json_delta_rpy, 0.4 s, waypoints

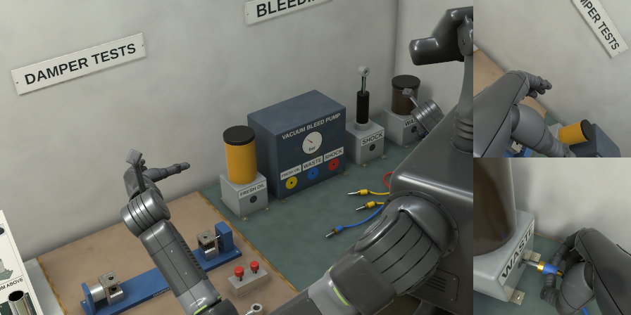R 371 -774 37, 41 -17 -89, -38 -93 0, 3, tips 18 34 106, 18 58 107, 6 46 62, -10 43 55, -22 42 50. L 589 140 387, 14 -97 -17, -96 -18 21, 96, tips 15 12 123, 21 -106 124, 4 -106 125, -13 -107 122, -28 -104 102. Base. Camera -274 889 1124, 55 -63 -54, -79 -61 -8

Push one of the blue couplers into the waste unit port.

{"right": {"position": {"x": 4.4, "y": -1.6, "z": 0.2}, "rotation": {"roll": -0.1, "pitch": 0.0, "yaw": 0.0}, "grip": 0.00, "thumb": {"thumb_x": 0.3, "thumb_y": 13.1, "thumb_z": -7.2}, "index": {"index_x": 2.9, "index_y": -13.7, "index_z": -8.0}, "middle": {"middle_x": 0.0, "middle_y": 0.0, "middle_z": 0.1}, "ring": {"ring_x": -0.1, "ring_y": 0.0, "ring_z": -0.1}, "little": {"little_x": 0.5, "little_y": 0.0, "little_z": 0.1}}, "left": {"position": {"x": -0.2, "y": 0.1, "z": 0.1}, "rotation": {"roll": 0.0, "pitch": -0.1, "yaw": 0.0}}}
